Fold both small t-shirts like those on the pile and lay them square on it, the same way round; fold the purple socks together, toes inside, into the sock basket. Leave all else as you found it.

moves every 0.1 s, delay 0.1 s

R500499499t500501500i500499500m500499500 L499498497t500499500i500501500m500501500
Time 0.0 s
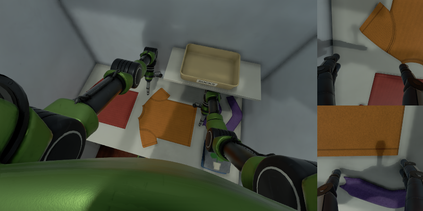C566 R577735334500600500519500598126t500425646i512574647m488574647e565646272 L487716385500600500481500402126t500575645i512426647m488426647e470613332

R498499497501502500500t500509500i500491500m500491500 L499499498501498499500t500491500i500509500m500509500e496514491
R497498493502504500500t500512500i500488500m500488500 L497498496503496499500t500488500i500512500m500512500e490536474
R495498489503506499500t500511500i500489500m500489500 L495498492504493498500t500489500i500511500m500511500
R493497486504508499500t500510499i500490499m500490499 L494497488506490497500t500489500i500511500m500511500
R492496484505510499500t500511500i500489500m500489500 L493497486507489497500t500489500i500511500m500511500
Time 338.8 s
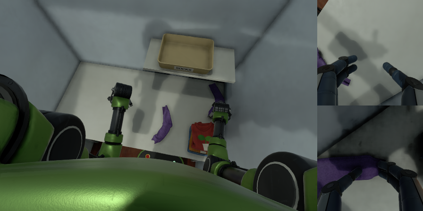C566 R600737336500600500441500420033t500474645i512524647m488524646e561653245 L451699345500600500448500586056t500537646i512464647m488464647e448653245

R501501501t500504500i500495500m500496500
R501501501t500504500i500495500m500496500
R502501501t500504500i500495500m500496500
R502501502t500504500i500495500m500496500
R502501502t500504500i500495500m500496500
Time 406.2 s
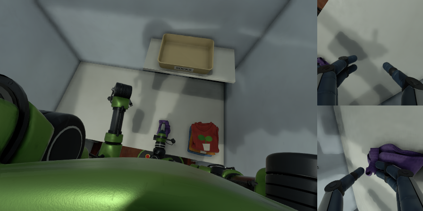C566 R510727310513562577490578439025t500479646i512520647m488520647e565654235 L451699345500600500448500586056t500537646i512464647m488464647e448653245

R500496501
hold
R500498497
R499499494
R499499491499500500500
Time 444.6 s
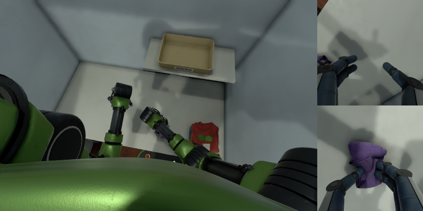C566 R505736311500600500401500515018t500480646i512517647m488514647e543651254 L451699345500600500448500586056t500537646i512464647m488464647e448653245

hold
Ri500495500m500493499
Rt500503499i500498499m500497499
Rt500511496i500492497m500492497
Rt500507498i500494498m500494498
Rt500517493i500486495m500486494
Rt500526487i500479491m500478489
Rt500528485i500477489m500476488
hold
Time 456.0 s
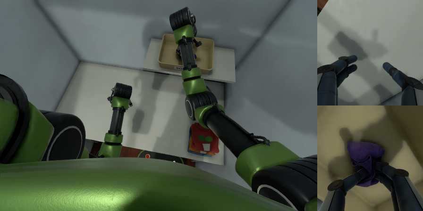C566 R537649394500600500429501430004t500489642i512511646m488509646e543625303 L451699345500600500448500586056t500537646i512464647m488464647e448653244

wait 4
R501500498t500518491i500482491m500481490
Rt500506497i500494496m500494495
R501499498t500490503i500509500m500511500
Rt500483504i500515501m500518500
R500498499t500482504i500516501m500519501
Rt500485502i500514500m500512500
Rt500490501i500506500m500504500
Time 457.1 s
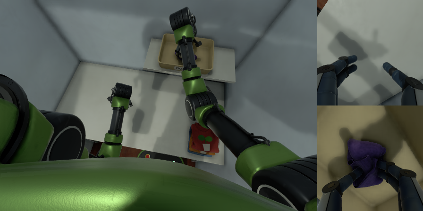C566 R537649394500600500429500430039t500471646i512527646m488527646e543625303 L451699344500600500448500586056t500537646i512464647m488464647e448653244

Rt500497500i500501500
R501498498t500503499i500498500
hold
Rt500504500i500498500
R501498499
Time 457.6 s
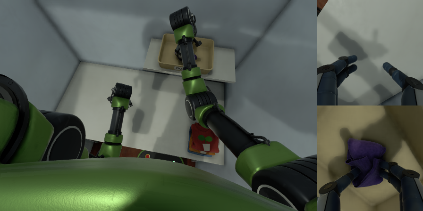C566 R537649394500600500429500430039t500471645i512528646m488527646e543625303 L451699344500600500448500586056t500537646i512464647m488464647e448653244

hold
R501496499
R501495499
R500492499
R500489498
R500486498
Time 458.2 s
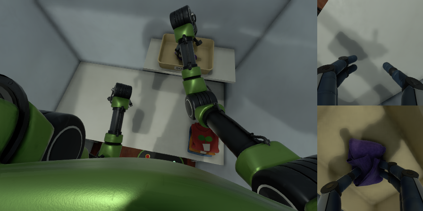C566 R537647394500600500429500430038t500472646i512527646m488527646e543624304 L451699344500600500448500586056t500537646i512464647m488464647e448653244

R501483498
R501480499
R501477499
R501476499
R500476497
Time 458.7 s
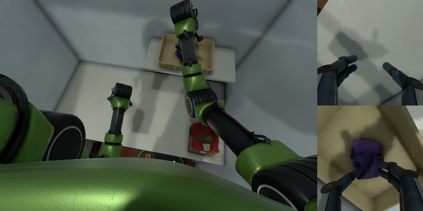C566 R537640394500600500429500430038t500472646i512527646m488527646e542621306 L451699344500600500448500586056t500537646i512464647m488464647e448653244

R500478496
R500484496
hold
hold
hold
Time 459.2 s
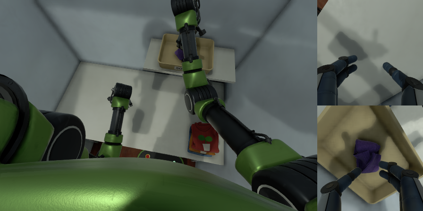C566 R537633394500600500429500430038t500472646i512527646m488527646e542619307 L451699344500600500448500586056t500537646i512464647m488464647e448653244

R501499498
hold
R500495495501500500500t500491500i500509500m500508500 Lt500508500i500492500m500492500
R499487489504499499500t500483500i500517500m500517500 Lt500517500i500484500m500483500
R497480482508497498500t500476500i500524500m500524500 Lt500524500i500476500m500476500
R496476476511496498500t500473500i500527500m500527500 Lt500520500i500480500m500480500
R495476470512496497500t500479500i500522500m500522500
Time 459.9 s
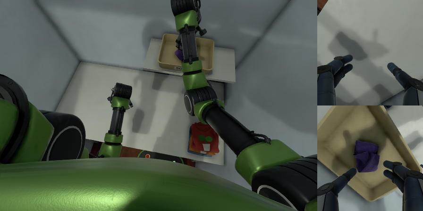C566 R537630391501600504429503429067t500457646i512541647m488541647e541621305 L451699344500600500448500586085t500552646i512450647m488449647e448653244

R494479464512496497500
R494484458511496497500t500495499
R492488453510496498500
R492491448510497498500
R491493445510497497500
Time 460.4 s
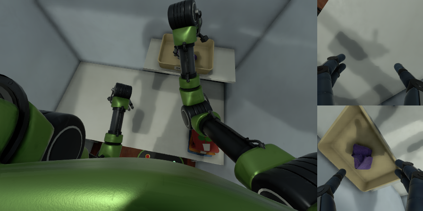C566 R534622376504597522434519427109t500436645i512563647m488563647e539634292 L451699344500600500448500586109t500564646i512438647m488438647e448653244

R490499443508497497500
R490507442504496498500
R490517443501496498500
R490527446500496499500
R490534451499497499500
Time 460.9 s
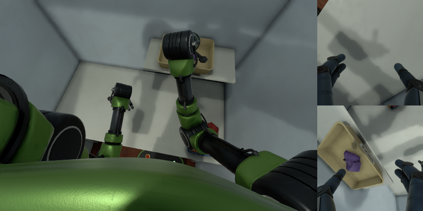C566 R529624354506595531439528426109t500436645i512563647m488563647e540644273 L451699345500600500448500586109t500564646i512438647m488438647e448653245

R491538456497496499500
R492540462496496499500
R493541466495496500500
R494543469495496500500
R494545472494496500500
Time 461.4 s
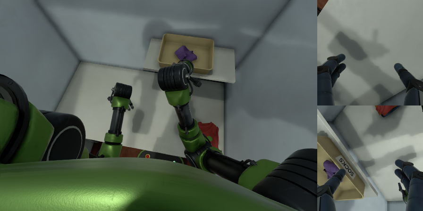C566 R526639338505596528443526422109t500436645i512563647m488563647e547651255 L451699345500600500448500586109t500564646i512438647m488438647e448653245

R495546475494497500500
R495546479495497501500
R496545482495497501500
R497543486496497501500
R498541488496497500500
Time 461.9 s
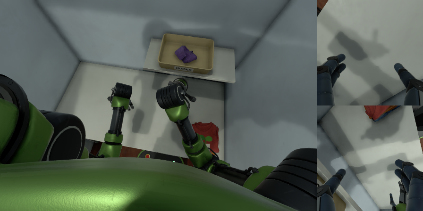C566 R523658329504598521447520418109t500436645i512563647m488563647e554654243 L451699345500600500448500586109t500564646i512438647m488438647e448653245

R498538491497497500500
R498530494498498500500
R499518496
hold
hold
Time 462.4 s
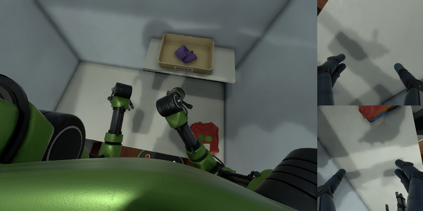C566 R523670326504598517449517416109t500436645i512563647m488563647e558654238 L451699345500600500448500586109t500564646i512438647m488438647e448653245

hold
hold
hold
hold
hold
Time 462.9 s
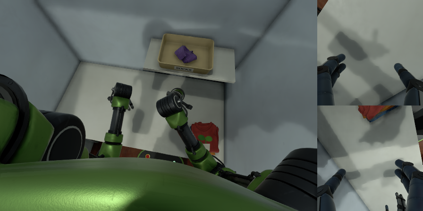C566 R523671326503598517449517415109t500436645i512563647m488563647e558654238 L451699345500600500448500586109t500564646i512438647m488438647e448653245

hold
hold
hold
hold
hold
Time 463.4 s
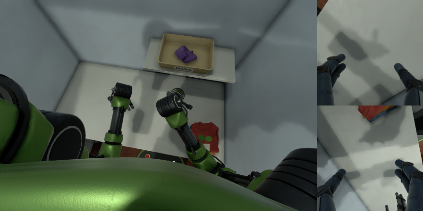C566 R523671326503598517449517415109t500436645i512563647m488563647e558654238 L451699345500600500448500586109t500564646i512438647m488438647e448653245

done
